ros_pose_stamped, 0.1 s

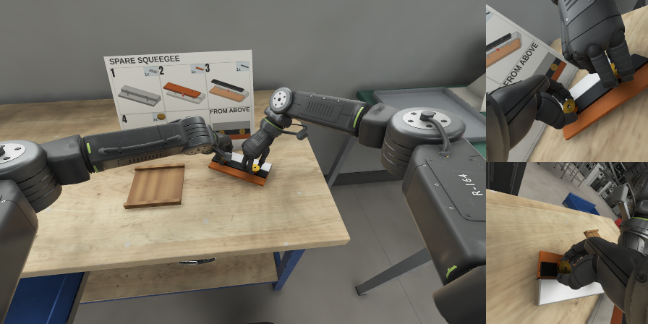R 541 -81 916, -1 2 -100, -50 87 3, 19, tips 13 26 104, 20 58 105, 4 56 105, -8 35 48, -18 35 43. L 586 11 915, 2 -1 -100, -89 46 -3, 18, tips 12 -23 104, 20 -55 105, 5 -54 105, -8 -35 47, -18 -34 43. Base. Head -5 49. Camera 134 -7 1414, 65 -6 -76, -9 -100 0
right_pose: {position: {x: 0.5407, y: -0.0807, z: 0.9159}, orientation: {x: 0.259, y: -0.966, z: -0.012, w: 0.004}}
right_gripper: {position: 0.0187}
right_thumb: {thumb_x: 0.0127, thumb_y: 0.0256, thumb_z: 0.1041}
right_index: {index_x: 0.0201, index_y: 0.0576, index_z: 0.1052}
right_middle: {middle_x: 0.0044, middle_y: 0.0561, middle_z: 0.1046}
right_ring: {ring_x: -0.0081, ring_y: 0.0346, ring_z: 0.0480}
right_little: {little_x: -0.0182, little_y: 0.0352, little_z: 0.0431}
left_pose: {position: {x: 0.5859, y: 0.0110, z: 0.9146}, orientation: {x: -0.519, y: 0.855, z: -0.011, w: 0.007}}
left_gripper: {position: 0.0184}
left_thumb: {thumb_x: 0.0122, thumb_y: -0.0234, thumb_z: 0.1040}
left_index: {index_x: 0.0203, index_y: -0.0549, index_z: 0.1052}
left_middle: {middle_x: 0.0049, middle_y: -0.0537, middle_z: 0.1049}
left_ring: {ring_x: -0.0084, ring_y: -0.0348, ring_z: 0.0473}
left_little: {little_x: -0.0181, little_y: -0.0344, little_z: 0.0430}
base: {forward: 0.0000, left: 0.0000, turn_left: 0.000}
head: {pan: -0.089, tilt: 0.851}

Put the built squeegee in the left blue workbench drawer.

right_pose: {position: {x: 0.5408, y: -0.0808, z: 0.9250}, orientation: {x: 0.260, y: -0.966, z: -0.012, w: 0.004}}
right_gripper: {position: 0.0037}
right_thumb: {thumb_x: 0.0166, thumb_y: 0.0556, thumb_z: 0.0901}
right_index: {index_x: 0.0180, index_y: 0.0426, index_z: 0.1002}
right_middle: {middle_x: 0.0044, middle_y: 0.0437, middle_z: 0.0997}
right_ring: {ring_x: -0.0081, ring_y: 0.0352, ring_z: 0.0474}
right_little: {little_x: -0.0180, little_y: 0.0353, little_z: 0.0431}
left_pose: {position: {x: 0.5853, y: 0.0108, z: 0.9248}, orientation: {x: -0.520, y: 0.854, z: -0.012, w: 0.007}}
left_gripper: {position: 0.0032}
left_thumb: {thumb_x: 0.0176, thumb_y: -0.0534, thumb_z: 0.0909}
left_index: {index_x: 0.0175, index_y: -0.0388, index_z: 0.0999}
left_middle: {middle_x: 0.0043, middle_y: -0.0400, middle_z: 0.0987}
left_ring: {ring_x: -0.0090, ring_y: -0.0353, ring_z: 0.0468}
left_little: {little_x: -0.0180, little_y: -0.0348, little_z: 0.0424}
head: {pan: -0.090, tilt: 0.851}
